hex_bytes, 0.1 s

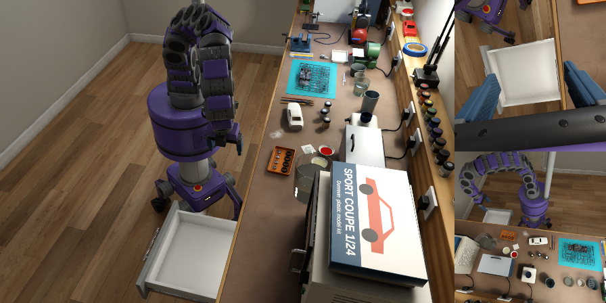R -26 777 820, 5 97 24, 97 1 -24, 88. Base. Camera 1793, -2 69 72, 100 3 0

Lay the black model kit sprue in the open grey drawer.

8E98D38227F6822800103800800800
